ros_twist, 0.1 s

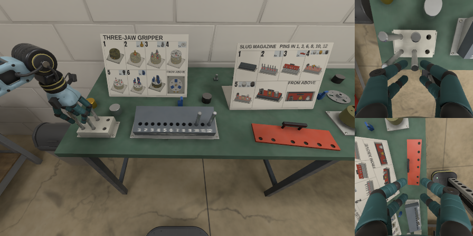R 459 -502 346, 8 -1 -100, -99 10 -9, 26, tips 19 -21 131, 19 21 131, -19 21 131, -19 -21 131. L 484 353 140, 0 0 -100, -1 -100 0, 23, tips 19 20 131, 19 -20 131, -19 -20 131, -19 20 131. Base. Head 0 50. Camera 131 -1 555, 64 0 -77, 0 -100 0

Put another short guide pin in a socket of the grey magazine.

right_twist: {linear: {x: 0.000, y: 0.000, z: 0.000}, angular: {x: 0.00, y: 0.00, z: 0.00}}
right_gripper: {position: 0.026}
right_thumb: {thumb_x: 0.000, thumb_y: 0.000, thumb_z: 0.000}
right_index: {index_x: 0.000, index_y: 0.000, index_z: 0.000}
right_middle: {middle_x: 0.000, middle_y: 0.000, middle_z: 0.000}
right_ring: {ring_x: 0.000, ring_y: 0.000, ring_z: 0.000}
left_twist: {linear: {x: 0.005, y: -0.007, z: -0.002}, angular: {x: 0.00, y: 0.00, z: 0.00}}
left_gripper: {position: 0.014}
left_thumb: {thumb_x: 0.000, thumb_y: 0.000, thumb_z: 0.000}
left_index: {index_x: 0.000, index_y: 0.000, index_z: 0.000}
left_middle: {middle_x: 0.000, middle_y: 0.000, middle_z: 0.000}
left_ring: {ring_x: 0.000, ring_y: 0.000, ring_z: 0.000}
cmd_vel: {linear: {x: 0.000, y: 0.000}, angular: {z: 0.00}}
head: {pan: 0.00, tilt: 0.00}
